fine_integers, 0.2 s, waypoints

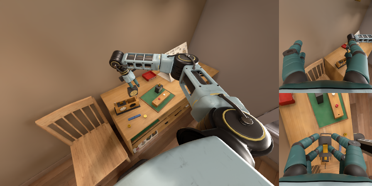R 524 -269 232, -4 -38 -93, -99 13 -1, 29, tips 18 -23 132, 19 23 132, -19 12 130, -19 -13 131. L 436 198 561, 78 -60 -14, -61 -79 -1, 112, tips 19 66 131, 19 -66 131, -19 -66 131, -19 66 131. Base. Head -33 48. Camera 120 -42 672, 55 -37 -75, -55 -83 0
52369,-26895,23229,18656,-21282,3750,2912,1850,-2261,13150,1857,2271,13150,-1857,1189,13046,-1857,-1349,13057,43589,19828,56113,19873,-6822,17280,11170,1858,6612,13103,1857,-6615,13100,-1857,-6615,13100,-1857,6615,13100,0,0,0,-5836,8450

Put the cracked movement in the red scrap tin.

51245,-36663,24012,19744,-20410,3884,2903,1849,-2283,13149,1857,2338,13145,-1857,50,12600,-1857,-107,12475,43548,19720,56136,19881,-6827,17294,11170,1858,6612,13103,1857,-6616,13100,-1857,-6616,13100,-1857,6616,13100,62,65,-2,-5797,8407
